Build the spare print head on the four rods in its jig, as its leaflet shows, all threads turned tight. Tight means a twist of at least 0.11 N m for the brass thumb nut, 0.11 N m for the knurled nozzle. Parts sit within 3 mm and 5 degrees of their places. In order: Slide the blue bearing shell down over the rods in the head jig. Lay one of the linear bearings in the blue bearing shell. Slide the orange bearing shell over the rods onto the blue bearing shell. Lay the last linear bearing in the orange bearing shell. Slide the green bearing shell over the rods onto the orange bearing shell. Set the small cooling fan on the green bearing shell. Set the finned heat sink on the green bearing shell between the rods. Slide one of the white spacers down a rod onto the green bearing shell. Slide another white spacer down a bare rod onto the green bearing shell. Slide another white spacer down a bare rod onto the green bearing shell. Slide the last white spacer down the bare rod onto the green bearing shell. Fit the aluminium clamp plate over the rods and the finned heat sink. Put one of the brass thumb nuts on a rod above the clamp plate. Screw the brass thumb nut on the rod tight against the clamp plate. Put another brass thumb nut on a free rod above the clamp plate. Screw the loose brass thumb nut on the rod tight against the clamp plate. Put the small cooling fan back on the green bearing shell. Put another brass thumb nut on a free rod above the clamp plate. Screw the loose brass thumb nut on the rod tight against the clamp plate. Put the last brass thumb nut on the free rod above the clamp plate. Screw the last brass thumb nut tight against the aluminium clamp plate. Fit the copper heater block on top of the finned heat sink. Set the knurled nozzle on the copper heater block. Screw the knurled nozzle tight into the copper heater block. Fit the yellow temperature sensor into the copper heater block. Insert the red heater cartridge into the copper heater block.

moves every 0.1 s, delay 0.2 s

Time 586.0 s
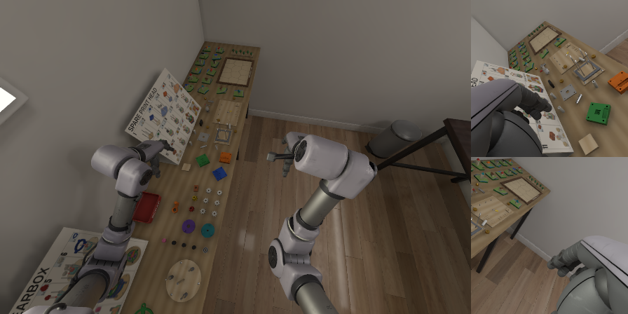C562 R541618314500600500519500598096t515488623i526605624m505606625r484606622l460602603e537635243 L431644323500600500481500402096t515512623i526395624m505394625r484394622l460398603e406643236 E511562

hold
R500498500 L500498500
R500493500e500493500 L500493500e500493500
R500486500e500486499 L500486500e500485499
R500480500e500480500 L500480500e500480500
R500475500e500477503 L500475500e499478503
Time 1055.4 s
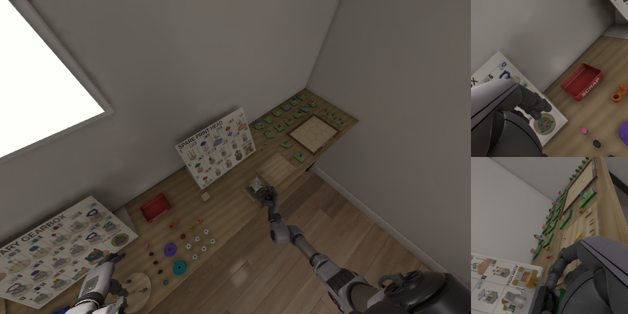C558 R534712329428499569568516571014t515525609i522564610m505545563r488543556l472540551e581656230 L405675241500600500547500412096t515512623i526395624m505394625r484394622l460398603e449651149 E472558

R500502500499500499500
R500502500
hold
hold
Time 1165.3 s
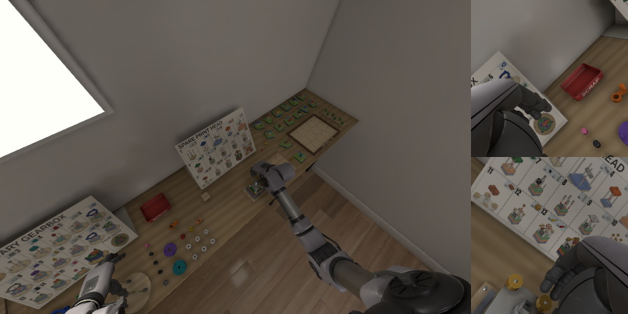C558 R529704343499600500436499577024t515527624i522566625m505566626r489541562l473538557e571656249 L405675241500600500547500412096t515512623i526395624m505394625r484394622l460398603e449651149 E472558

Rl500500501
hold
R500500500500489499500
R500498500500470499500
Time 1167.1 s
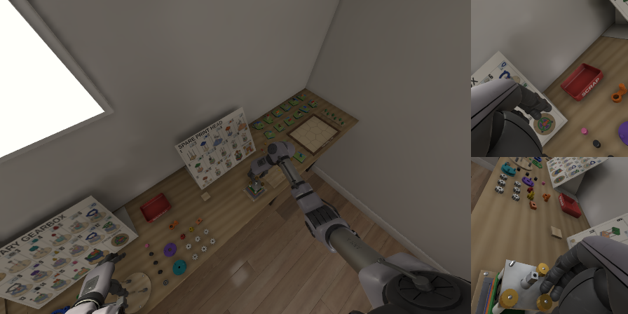C558 R529704344499600499403499478022t515529624i522565625m505565626r489540566l473538559e571645275 L405675241500600500547500412096t515512623i526395624m505394625r484394622l460398603e449651149 E472558

Rt500504500i500499500m500496500
Rt500504500m500496500
Rt500499500i500498499m500501500
Rt501513495i499490497m500494497r500500499l500500499
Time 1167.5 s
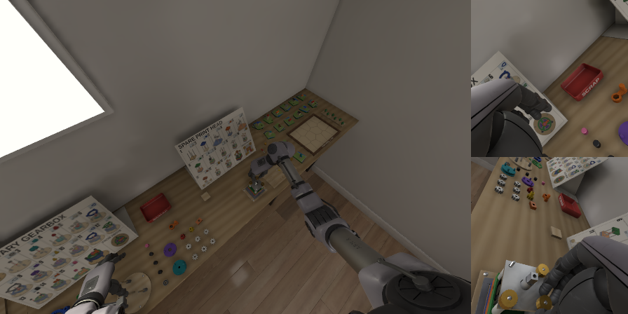C558 R529704344499600499402499478013t515533625i522563626m505559625r489540566l473538559e571645275 L405675241500600500547500412096t515512623i526395624m505394625r484394622l460398603e449651149 E472558

Rt503525490i499485495m500489494r500500497l500500497
Rt503526489i499485495m500488494
R500499500r500500497l500500498
Rr500500497l500500498
Rr500500497l500500498
Rr500500497l500500498
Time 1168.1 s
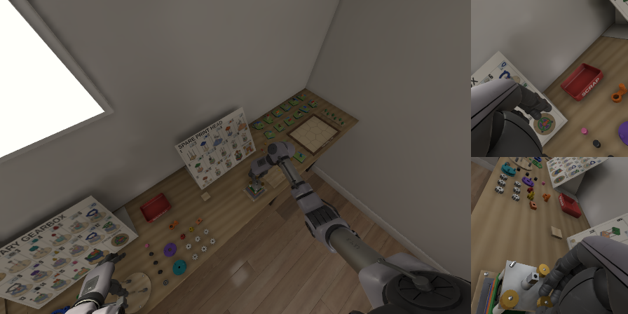C558 R529704343499600499402499478009t515535624i522560625m505558624r489540562l473538556e571645275 L405675241500600500547500412096t515512623i526395624m505394625r484394622l460398603e449651149 E472558

hold
Rm500488494r500501497l500501498
hold
hold
R500499501r500501499l500501498
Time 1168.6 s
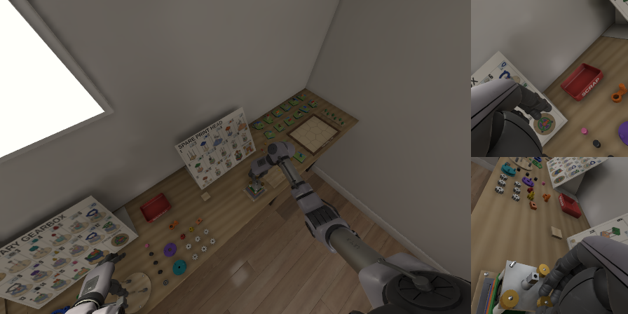C558 R529704343499600499403499478009t515535624i522560625m505558624r489540558l473538554e571645275 L405675241500600500547500412096t515512623i526395624m505394625r484394622l460398603e449651149 E472558

hold
hold
R500500500501507500500
R500500500501513500500
R501500499500516500500
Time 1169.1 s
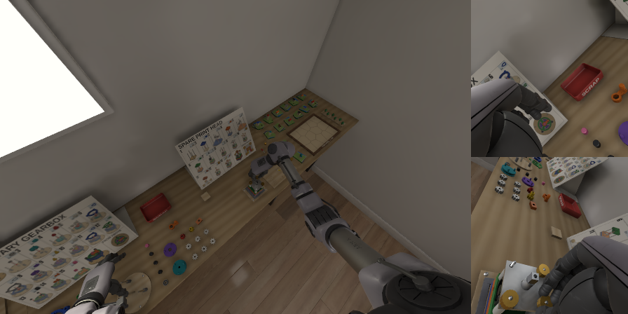C558 R529704344499600499402499479009t515535624i522560625m505558624r488542556l472539551e571645275 L405675241500600500547500412096t515512623i526395624m505394625r484394622l460398603e449651149 E472558

R500500500500516500500
R500500500500516500500t504526488i499484494m500488494r500501499l500501500
R500499500500515500500m500490495
R500499500500510500500
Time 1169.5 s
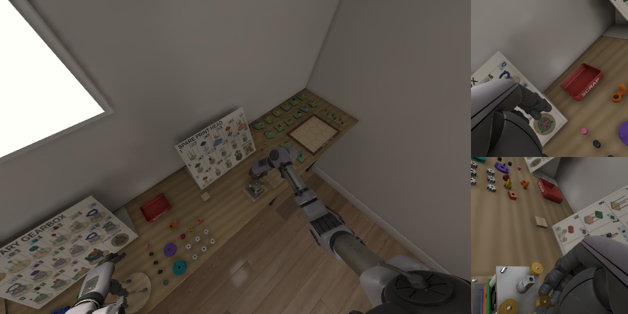C558 R529704344499600500400499499008t514536623i522560625m505556624r488542556l472539551e575648270 L405675241500600500547500412096t515512623i526395624m505394625r484394622l460398603e449651149 E472558

Rt506523490i499485494m500491495
R500500500
Rt507525489i499484493m500490495
Rt507529487i499482493m500489495
Rt507532484i498481492m500487494
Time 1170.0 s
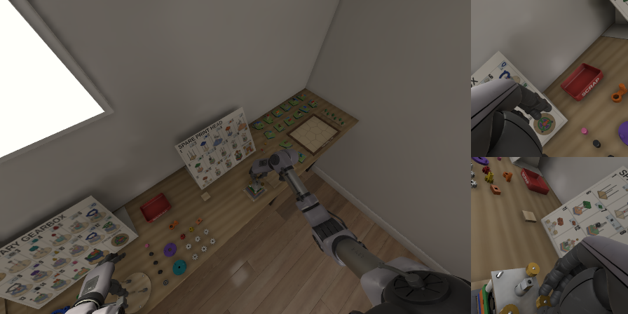C558 R529704343499600500401499514007t513536623i522560625m505556623r488543555l472540551e576649266 L405675241500600500547500412096t515512623i526395624m505394625r484394622l460398603e449651149 E472558

R500500500500504500500t508534483i498480492m500486493
R500500500500512499500i498480491
R500500500500514499500m500487493
R499500500500508500500
hold
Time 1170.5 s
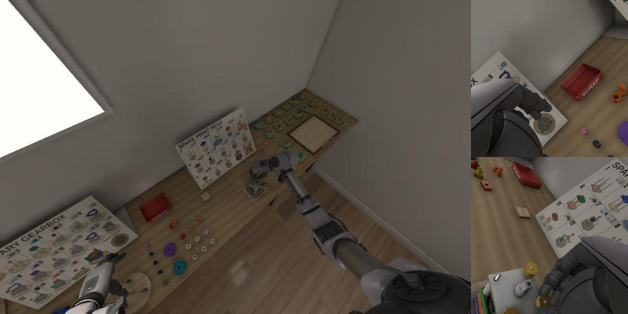C558 R529704343500600500403500524006t512536623i522560625m505556624r488543555l472540551e577650264 L405675241500600500547500412096t515512623i526395624m505394625r484394622l460398603e449651149 E472558

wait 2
Rt511534482
Rt508526488i499485494m500490495
Rt503509497i500495498m500496498
Rt499500500i500501500m500501500
Rt499500500
Rt500500499i500501500
